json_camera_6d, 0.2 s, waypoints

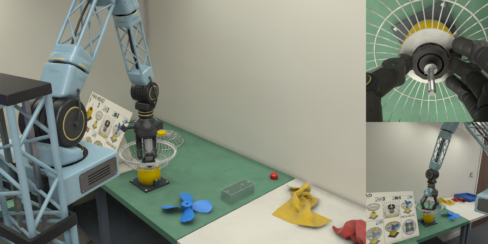R -141 144 1591, 2 94 35, -19 -34 92, 46, tips 0 -31 179, 30 40 178, 0 39 180, -30 40 178. Base. Camera 807, -2 -94 -35
{"arm": {"position": [-0.141, 0.144, 1.591], "rotation": [-0.982, 0.080, -0.169, -0.186, -0.337, 0.923], "gripper": 0.046, "thumb": [0.000, -0.031, 0.179], "index": [0.030, 0.040, 0.178], "middle": [0.000, 0.039, 0.180], "ring": [-0.030, 0.040, 0.178]}, "base": [0.000, 0.000, 0.000]}

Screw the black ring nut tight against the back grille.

{"arm": {"position": [-0.141, 0.145, 1.594], "rotation": [-0.982, 0.081, -0.170, -0.187, -0.343, 0.920], "gripper": 0.032, "thumb": [0.000, 0.005, 0.164], "index": [0.030, 0.041, 0.178], "middle": [0.000, 0.015, 0.175], "ring": [-0.030, 0.040, 0.178]}, "base": [0.000, 0.000, 0.000]}
